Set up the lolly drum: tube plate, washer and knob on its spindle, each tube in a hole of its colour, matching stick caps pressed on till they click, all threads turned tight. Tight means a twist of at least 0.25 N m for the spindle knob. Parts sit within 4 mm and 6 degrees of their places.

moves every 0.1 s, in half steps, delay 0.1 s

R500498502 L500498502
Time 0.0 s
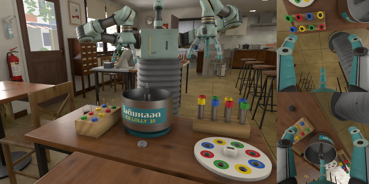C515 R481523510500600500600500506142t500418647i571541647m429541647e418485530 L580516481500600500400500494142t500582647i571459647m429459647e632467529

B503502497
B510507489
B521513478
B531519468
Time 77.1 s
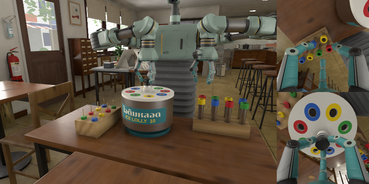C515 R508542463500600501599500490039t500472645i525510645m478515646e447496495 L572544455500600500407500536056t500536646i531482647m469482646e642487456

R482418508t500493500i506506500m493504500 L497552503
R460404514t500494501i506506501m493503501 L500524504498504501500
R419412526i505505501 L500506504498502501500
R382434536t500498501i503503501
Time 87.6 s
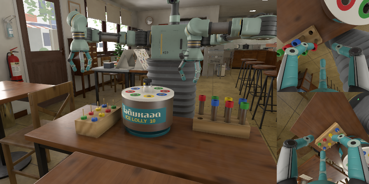C515 R422532486500600500599499490056t500464647i531518647m469518647e411486555 L566544471499600500407499536056t500536646i531482646m469482646e630486451

L572566489499514498500
L537560494499508498500
L513540499
hold
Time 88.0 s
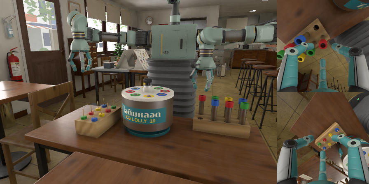C515 R422532486500600500599500490056t500464647i531518647m469518647e411486555 L577554469500600500410500544056t500536646i531482646m469482646e646491457

hold
hold
L503498503
hold
hold
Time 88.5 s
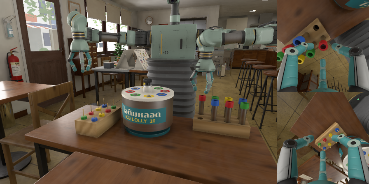C515 R422532486500600500599500490056t500464647i531518647m469518647e411486555 L577556469500600500410500544056t500536646i531482646m469482646e646492457

L503520501t500497500i497502500m503502500
L502542504t500496500i496502500m504502500
L502556504i496502500m504502500
L502554504t500496500i496502500m504502500
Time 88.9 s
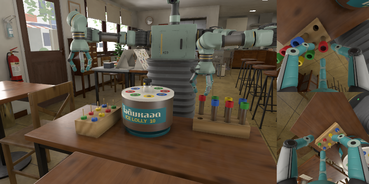C515 R422532486500600500599500490056t500464647i531518647m469518647e411486555 L577560469500600500410500544050t500533646i529483646m471483646e646494457

L503536501t500499500i497502499
Lt500494498i491505497m509505497
L503506501t500499500i498501499m502502499
Lt500493498i492505497m508505497
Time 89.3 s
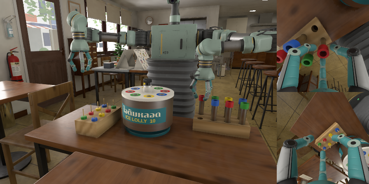C515 R422532486500600500599500490056t500464647i531518647m469518647e411486555 L577566469500600500410500544039t500529645i523487645m477486645e646499457

Lt500501501i500500501m500500501
Lt500495499i493504498m507504498
Lt500497502i499501503m500500503
Lt500492501i500500502
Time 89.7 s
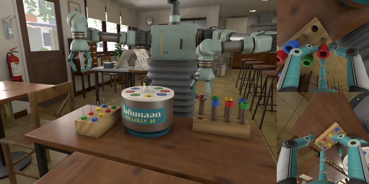C515 R422532486500600500599500490056t500464647i531518647m469518647e411486555 L577566469500600500410500544030t500526645i519489644m481489644e646499457

Lt500501501i501499501m500500501
Lt500497497i491505495m508505495
Lt500493495i483509490m515509491
Lt500490494m516509491
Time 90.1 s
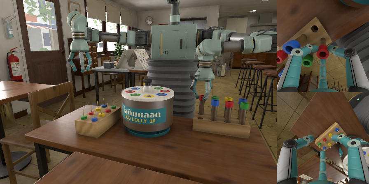C515 R422532486500600500599500490056t500464647i531518647m469518647e411486555 L577566469500600500410500544028t500523645i519490645m481490645e646499457

L501484502t500490496i486507493m515506493
L501460502i487507494
L501424502
L501388502
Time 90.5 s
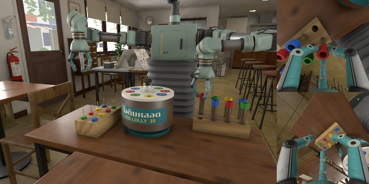C515 R422532486500600500599500490056t500464647i531518647m469518647e411486555 L577563469500600500410500544026t500522644i518490644m482491644e646498457

L498358501i486508493
L492340502
L480334500
L465332501
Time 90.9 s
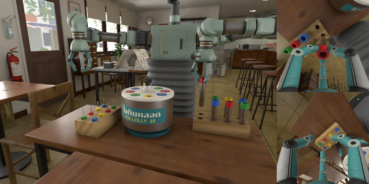C515 R422532486500600500599500490056t500464647i531518647m469518647e411486555 L576541469500600499410500544026t500522645i518490645m482491644e646485457

L445338499
L422348498
L399366496
L376386493
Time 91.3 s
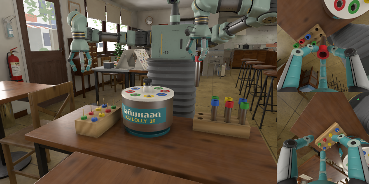C515 R422532486500600500599500490056t500464647i531518647m469518647e411486555 L567515468500600500410500544026t500522645i518490645m482491644e637467457

L358412492
L345438492
L337462491
L334482488e333486510
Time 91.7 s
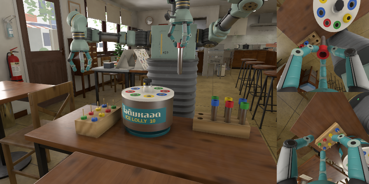C515 R422532486500600500599500490056t500464647i531518647m469518647e411486555 L543501467500600500410500544026t500522645i518490645m482491644e615455457

L332496489e330500518
L332506489
L334518488
L336530487
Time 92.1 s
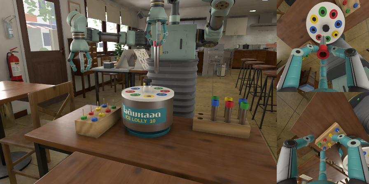C515 R422532486500600500599500490056t500464647i531518647m469518647e411485555 L515500464501600501410501544026t500522645i518490645m482491644e587452459

L350550489
L378572492
L416582494
L456578496
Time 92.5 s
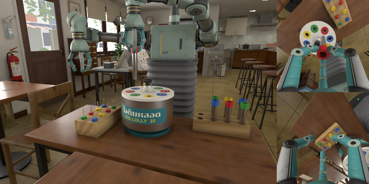C515 R421532487500600500599500490056t500464647i531518647m469518647e411485555 L490509463501600501410501544026t500522645i518490645m482491644e562457467

L485558496
hold
L503512501
hold
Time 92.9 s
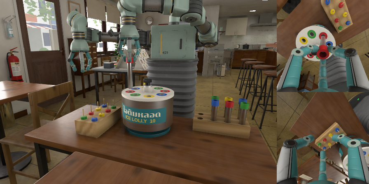C515 R422532486500600500599500490056t500464647i531518647m469518647e411485555 L486518462500600500410500544026t500522645i518490645m482491644e557464468

hold
hold
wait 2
L505496502
L508496503
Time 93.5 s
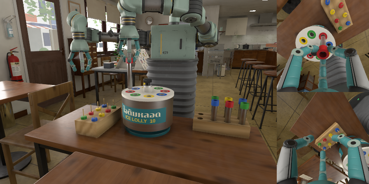C515 R422532486500600500599500490056t500464647i531518647m469518647e411485555 L486518462500600500410500544026t500522645i518490645m482491644e557464468

hold
L505498502
hold
hold
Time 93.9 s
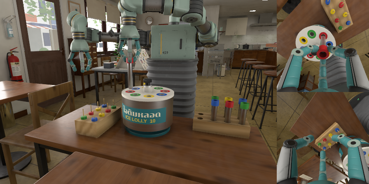C515 R422532486500600500599500490056t500464647i531518647m469518647e411485555 L487518462500600500410500544026t500522645i518490645m482491644e557464467

L503512503i485507492m514505494
L505526502
L505542502
L504554500
L503572503
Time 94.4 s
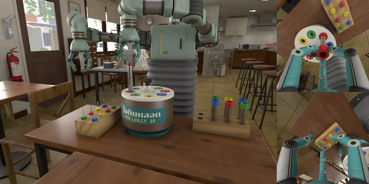C515 R422532486500600500599500490056t500464647i531518647m469518647e411485555 L487522462500600500410500544026t500522645i518490644m482490645e558467466

L503590503e495570485
L504604505
L504608505
L504596505
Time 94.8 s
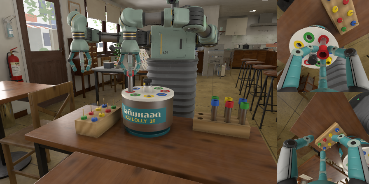C515 R422532486500600500599500490056t500464647i531518647m469518647e411486555 L487536462500600500410500544026t500522645i518490644m482490645e558476463

L503580503
L503556503
L503538503
hold
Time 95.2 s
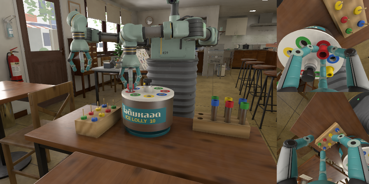C515 R422532486500600500599500490056t500464647i531518647m469518647e411486555 L487551462500600500410500544026t500522645i518490644m482490645e558486462

hold
L503500503
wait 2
L503498503t500496498i492504497m507503497
L503494503t500501500i499500500m501500500
L503492501t500502500i501499500m499499500
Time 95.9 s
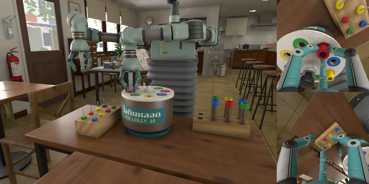C515 R422532486500600500599500490056t500464647i531518647m469518647e411486555 L487553462500600500410500544026t500522645i518490644m482490645e558488462

L503486501t500502500i502499500m498498500
L503466501t500503500i503498500m497498500
L505442502t500508501i508495501m491494501
L518410501t500510501i509494501m490494501
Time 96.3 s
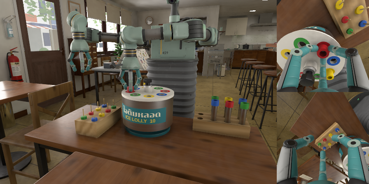C515 R422532486500600500599500490056t500464647i531518647m469518647e411486555 L487551462500600500410500544032t500525645i521489645m480489645e558486462

L537386499t500508501i508495501m491495501
L574384493t500505501i505497501m494497501e564430477
L609398488i503498501
L640430484
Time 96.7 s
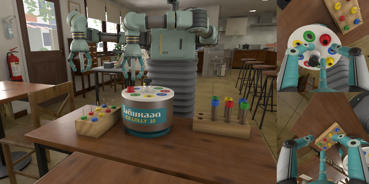C515 R422532486500600500599499490056t500464647i531518647m469518647e411486555 L492535462500600500410500544053t500535646i530483646m470483646e563476461

L659458482t500501500m499499500
L670480482
L673492480
L673498480
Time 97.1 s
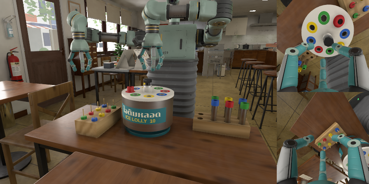C515 R422532486500600500599500490056t500464647i531518647m469518647e411486555 L515526459499600499410500544056t500536646i531482647m468482647e586470453

L674502482e661510492
L672506483
L672512483
L670524482
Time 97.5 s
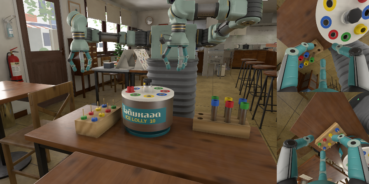C515 R422532486500600500599499490056t500464647i531518647m469518647e411486555 L544527455499600499410500544057t500536646i531482647m468482647e614470451

L665538482
L655560482
L641584486
L610604490
